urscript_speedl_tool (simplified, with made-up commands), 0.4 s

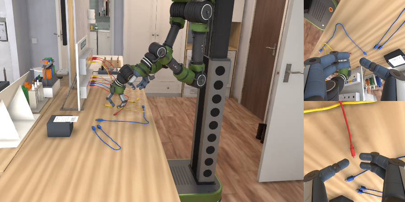R -192 579 1600, -2 100 -9, 91 -2 -41, 21, tips 0 -20 129, 12 19 130, -12 18 130. L -65 405 1423, -24 94 24, -70 0 -72, 21, tips 0 20 130, 12 -18 130, -12 -18 131. Base. Camera 1429, 1 31 95, 100 -5 0

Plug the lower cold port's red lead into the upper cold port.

right: speedl(in_tool([-0.001, -0.001, 0.008, 0.00, 0.00, 0.00]), a=5)
right: rq_move(213)
right: set_thumb([0.000, 0.000, 0.000])
right: set_index([0.000, 0.000, 0.000])
right: set_middle([0.000, 0.000, 0.000])
left: speedl(in_tool([0.019, 0.026, -0.021, 0.00, 0.01, -0.02]), a=5)
left: rq_move(212)
left: set_thumb([0.000, 0.000, 0.000])
left: set_index([0.000, 0.000, 0.000])
left: set_middle([0.000, 0.000, 0.000])
set_base([0.000, 0.000, 0.000])
